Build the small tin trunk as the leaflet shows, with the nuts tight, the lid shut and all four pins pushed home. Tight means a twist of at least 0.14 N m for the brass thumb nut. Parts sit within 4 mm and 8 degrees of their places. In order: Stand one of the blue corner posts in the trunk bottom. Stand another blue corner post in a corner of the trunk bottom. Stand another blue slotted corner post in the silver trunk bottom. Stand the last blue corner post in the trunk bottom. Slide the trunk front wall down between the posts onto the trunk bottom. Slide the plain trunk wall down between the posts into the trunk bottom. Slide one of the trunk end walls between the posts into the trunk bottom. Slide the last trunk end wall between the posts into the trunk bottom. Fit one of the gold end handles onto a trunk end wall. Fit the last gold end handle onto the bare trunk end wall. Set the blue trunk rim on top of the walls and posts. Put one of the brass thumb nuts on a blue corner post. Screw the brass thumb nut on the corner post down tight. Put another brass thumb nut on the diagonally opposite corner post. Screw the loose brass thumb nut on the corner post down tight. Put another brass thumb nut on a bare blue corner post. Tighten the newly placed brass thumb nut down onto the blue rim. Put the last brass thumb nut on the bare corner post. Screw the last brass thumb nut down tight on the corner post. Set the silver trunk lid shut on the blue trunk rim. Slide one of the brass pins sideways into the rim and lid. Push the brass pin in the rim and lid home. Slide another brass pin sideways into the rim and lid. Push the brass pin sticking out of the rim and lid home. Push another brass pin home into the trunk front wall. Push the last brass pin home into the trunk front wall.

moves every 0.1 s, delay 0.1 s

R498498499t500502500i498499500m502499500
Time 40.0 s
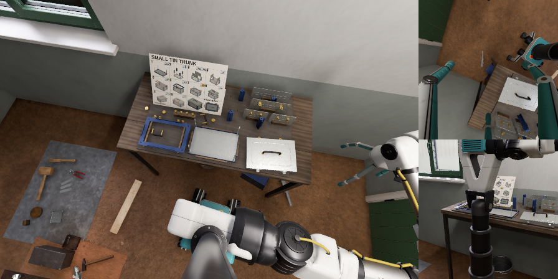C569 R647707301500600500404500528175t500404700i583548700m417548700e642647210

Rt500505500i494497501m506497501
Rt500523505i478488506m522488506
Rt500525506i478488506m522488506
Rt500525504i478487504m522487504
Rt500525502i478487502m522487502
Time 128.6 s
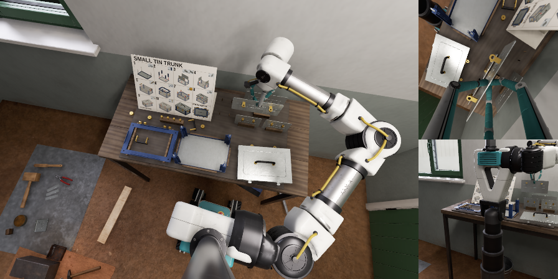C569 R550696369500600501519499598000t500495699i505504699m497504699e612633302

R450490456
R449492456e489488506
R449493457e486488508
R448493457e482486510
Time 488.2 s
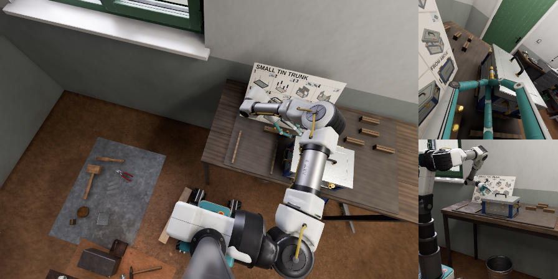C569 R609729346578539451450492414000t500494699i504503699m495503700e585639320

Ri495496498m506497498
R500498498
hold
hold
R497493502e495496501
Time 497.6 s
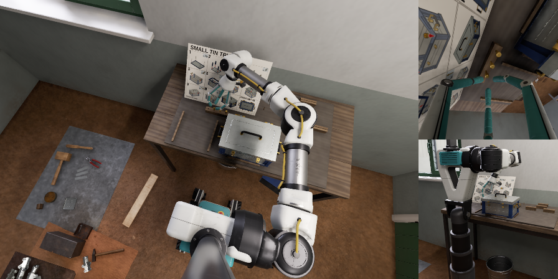C569 R506737392464591481465468412026t500480699i517510700m483510700e571650325

hold
R499499498
hold
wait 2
R499508499
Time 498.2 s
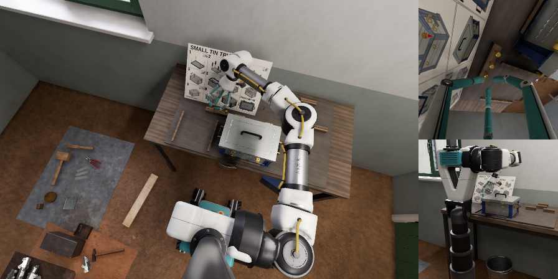C569 R506737392464591481465468412026t500480699i517510700m483510700e572650325

R500517499
R499521498
R499518499
R499510499
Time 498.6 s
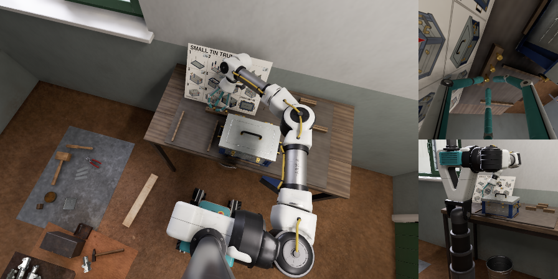C569 R506742392464591481465468412026t500480699i517510700m483510700e571653325

hold
R499500499
hold
hold
Rt500505500i495497500m505497500
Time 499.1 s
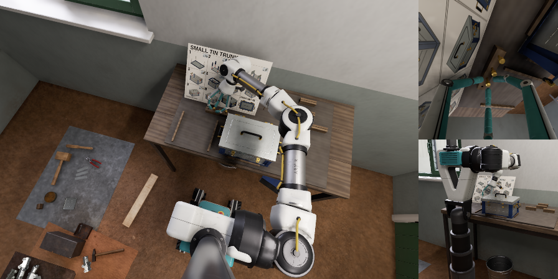C569 R506745392464591481465468412026t500480699i517510700m483510700e571655325

hold
Rt500505500i495497500m505497500
Rt500505500i495497500m505497500
Rt500505500i495497500m505497500
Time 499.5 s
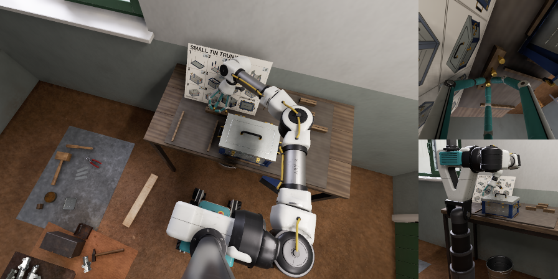C569 R506745392464591481465468412014t500486699i512507700m488507700e571655325

Rt500505500i495497500m505497500
Rt500502499i496498498m504498498
Rt500506497i491495495m509495495
Rt500508496i488493494m512493494
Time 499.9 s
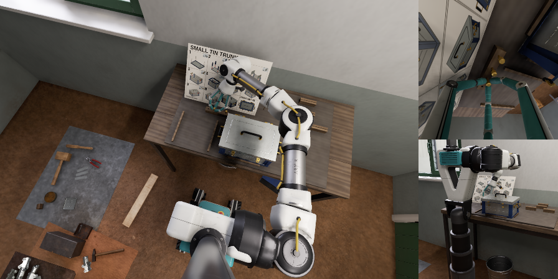C569 R506745392464591481465468412009t500488700i509505700m491505700e571655325

Rt500508497i489494495m511494495
Ri490494496m510494496
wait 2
R499488499
R499477499
R500462499499502500500e503480500
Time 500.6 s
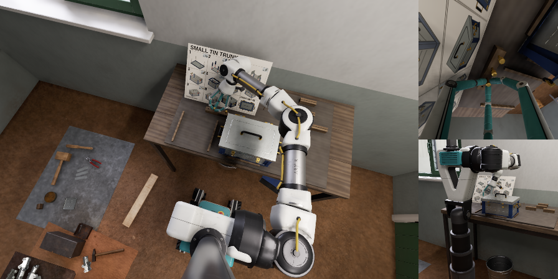C569 R506744392464591481465468412008t500489699i509505699m491505699e571655325

R501454497498504500500e505474499
R506448496497508500500e512469496
R512447493495511500500
R523451490493518500500
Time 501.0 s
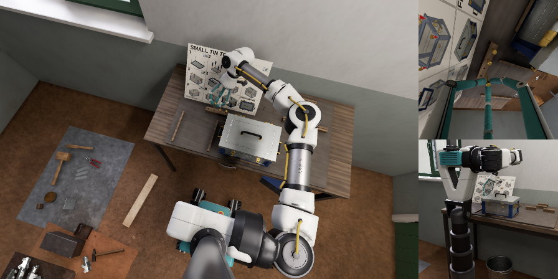C569 R507730392463591481462467414008t500489699i509505699m491505699e574646324

R530456487490525501500e538474483
R536465485487532501500e542477481
R539472484484536501500e542480477
R540481483481540501500e541486477
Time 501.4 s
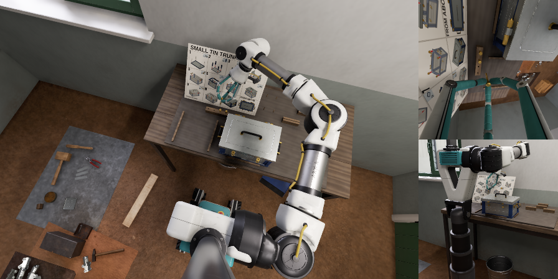C569 R516714388458589483440458431008t500489699i509505699m491505699e587636319

R540486484478543502500e540488474
R539491484476544503500
R538493484475544503500
R536497484473542503500
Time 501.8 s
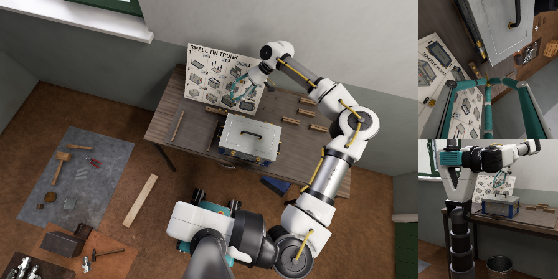C569 R530708383448584485418446480008t500489699i509505699m491505699e602630310

R535498485472542503500e532508476
R534500486470541504500e531516476
R533501486469540504500e530520476
R533502486468539505500e529523474
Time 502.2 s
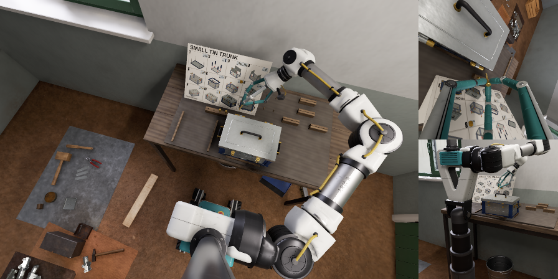C569 R542707379438577488426446540008t500489699i509505699m491505699e614632301

R533502486468538505500e527522474
R533503486467537506500e526526475
R533502486466536506500e524525476
R533502486464535507500e522525475
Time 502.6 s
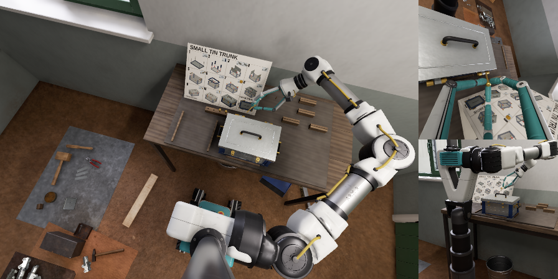C569 R553708374428569492459467585008t500489699i509505699m491505699e623639292

R534504485463534507500e518523477
R535504485462533508500e516524478
R536503485461532508500e515524476
R537504484460531508500e513527478
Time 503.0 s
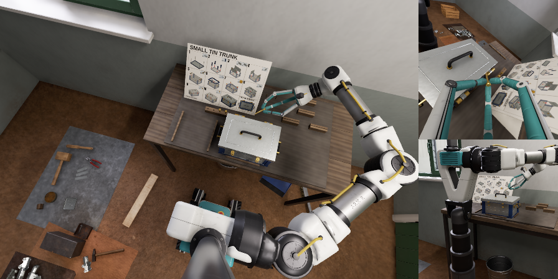C569 R565709370420560495500508600008t500489699i509505699m491505699e630647283

R540506483460529508500e511526479
R543510482459527509500e508527482
R545515481460525510500e506528482
R543523481465521509500t500507498m511495496e502528490
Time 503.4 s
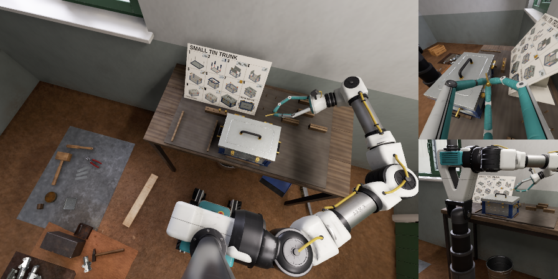C569 R578711365413550499530554579008t500489699i509505699m491505699e635655276

R538531483472517507500e500529494
R526534488481511504500e496525501
R514533493488506502500
R501523497
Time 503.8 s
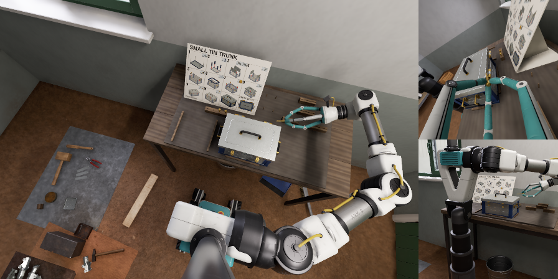C569 R592720360409542502538580546008t500489699i509505699m492505699e635664272

R492514498498501500500
R491506498
hold
hold
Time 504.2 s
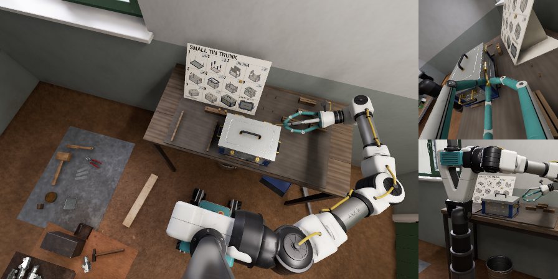C569 R592727359409541502538583541008t500489699i509505699m492505699e634668272

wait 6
R498498499
hold
hold
R497499499500501502500
R496501498501502505500
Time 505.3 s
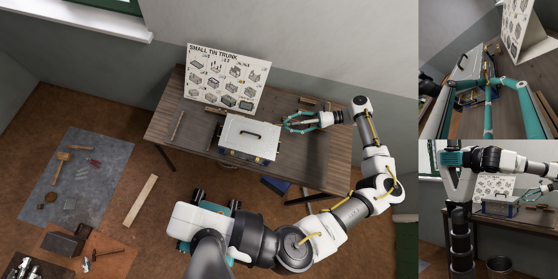C569 R591727359409541502538583541008t500489699i509505699m492505699e634668272

R495504496501504508500e499516495
R495505495502504509500e498521493
R494504496501504507500i489494496m510494496e499517493
R494501498501502504500e498513497
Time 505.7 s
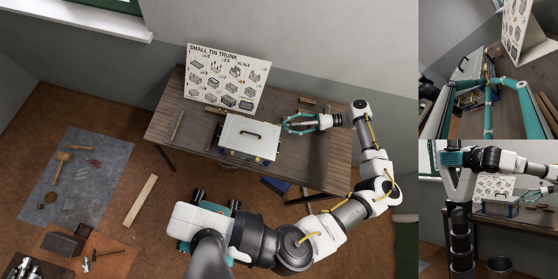C569 R590728358406534506533585540008t500489699i509505699m492505699e634672270

R494499499e498509499
R495498500e497508500
R495498499e498506501
R495499499
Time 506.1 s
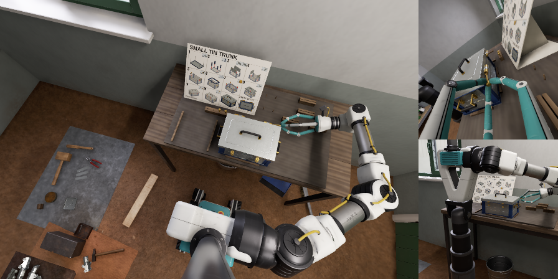C569 R589728358405531508531586540008t500489699i509505699m491505699e634675268

R495499499
R496499500
R496498500
R495499500
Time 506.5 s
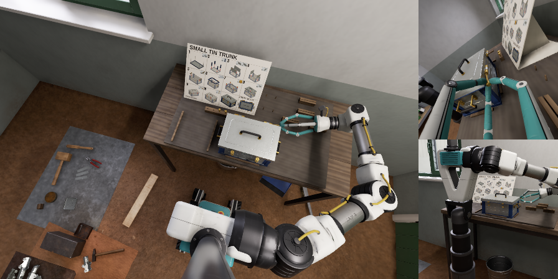C569 R588728358405531508531586540008t500489699i509505699m491505699e634676268

R494499500
R493499499
R493498499500501500500
R493498499
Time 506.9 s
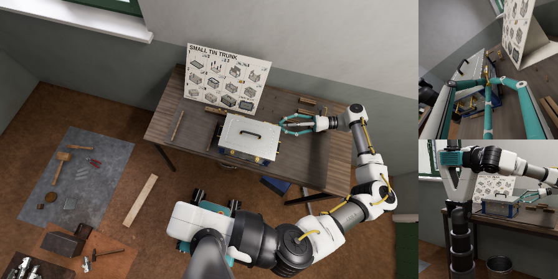C569 R586728359405531508531586540008t500489699i509505699m491505699e634676268

R493498499500502500500
R494499499500502500500
R494499499
R494499499
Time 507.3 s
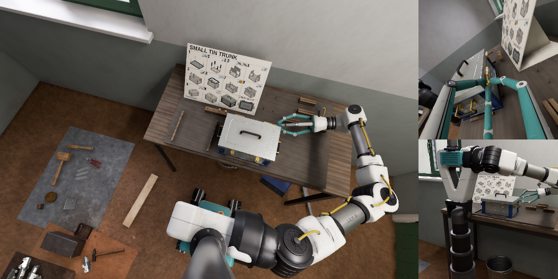C569 R584728359405530510532586540008t500489699i509505699m491505699e635676266

R494498499
hold
R497498499t500504499i493495497m506495497
Rt500505499i492495497m507494497
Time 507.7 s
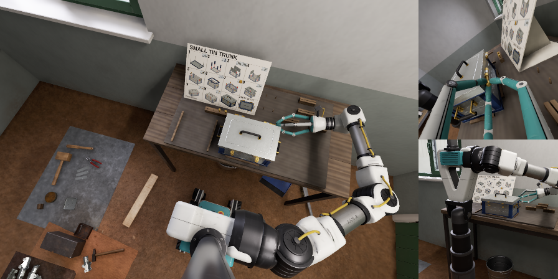C569 R583728359405530510532586539008t500490699i509505699m492505699e635676266

Rt500506498i490494496m508493496
Rm509493497
R498499499t500503499i495497498m504497498
R499499500t500499500i501500500m499500500
R500500501m499501500
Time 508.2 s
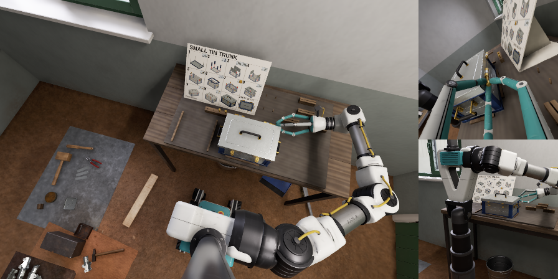C569 R583728359405530510532586539008t500489699i509505699m492505699e635676266

R500501501t500498500i501501500m499501500
R500503502t500498500i502501500m498501500
R500503502t500497500i503502500m497502500
R500503501t500497500i503502500
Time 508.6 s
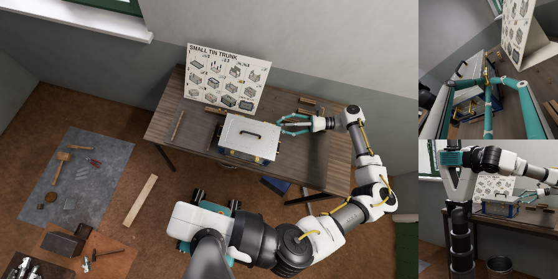C569 R584729360405530510532586540013t500486699i511506699m489507699e634677267

Rt500498500m498501500
R501500499t500499499e498505501
R503499498t500501499e498507500
R505499498e497508500
